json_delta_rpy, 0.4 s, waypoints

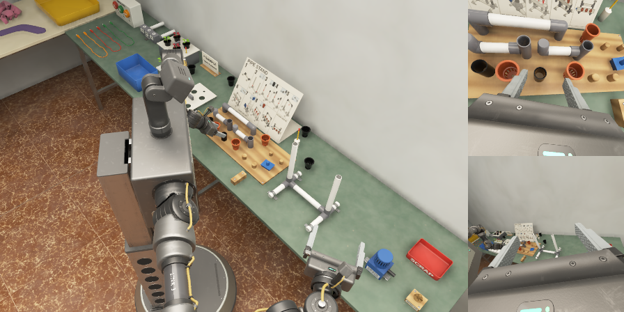R 478 -429 1411, 51 85 -11, 85 -52 -7, 110. L 284 536 858, 65 23 -72, 33 -94 1, 71. Base. Camera 149 -856 2294, 10 64 -76, 99 -15 0

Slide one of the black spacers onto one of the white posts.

{"right": {"position": {"x": 0.2, "y": -0.1, "z": -0.3}}, "left": {"position": {"x": -7.5, "y": 8.0, "z": -25.3}, "rotation": {"roll": 0.2, "pitch": -0.2, "yaw": 0.3}}}
